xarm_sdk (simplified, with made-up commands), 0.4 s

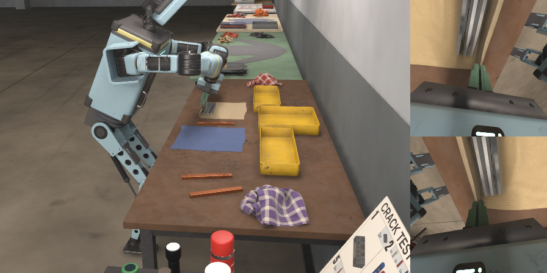R 383 -89 64, -30 1 -95, 95 -3 -30, 2. L 387 102 64, -29 0 -96, -96 -2 29, 2. Base. Camera 651 -2140 701, -12 92 -37, 99 12 -1
right.set_servo_cartesian([383.4, -88.7, 63.8, -162.7, 0.1, 88.4])
right.set_gripper_position(16)
left.set_servo_cartesian([386.8, 102.2, 64.3, 162.9, 0.3, -88.8])
left.set_gripper_position(17)
base.move(0.0, 0.0, 0.0)

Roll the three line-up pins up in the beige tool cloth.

right.set_servo_cartesian([414.1, -88.6, 59.0, -154.6, 0.6, 88.5])
right.set_gripper_position(4)
left.set_servo_cartesian([416.9, 102.3, 59.4, 154.9, 0.4, -88.8])
left.set_gripper_position(0)
base.move(0.0, -0.2, 0.0)
